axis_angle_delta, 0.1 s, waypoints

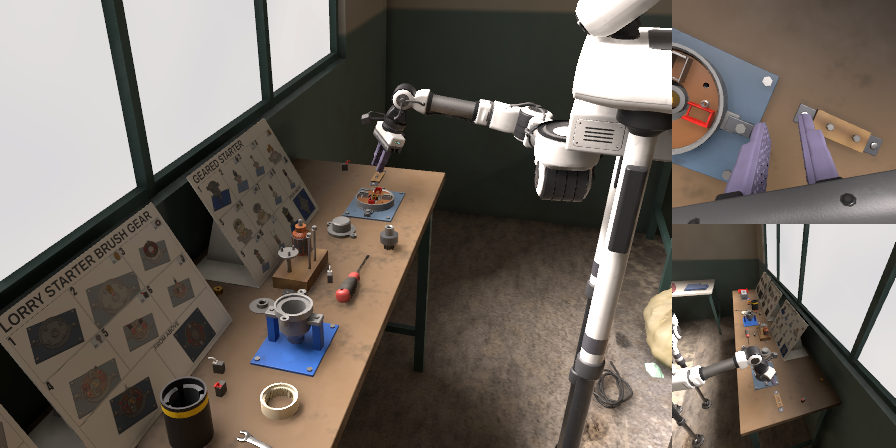R 777 -299 79, 32 7 -94, 66 -73 17, 25. Base. Camera 187 1330 793, 36 -81 -47, -92 -40 -3

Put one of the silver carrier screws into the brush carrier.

position: 0.9 -2.2 -0.6; rotation: -0.38 0.50 0.78 10.4; gripper: 2.2
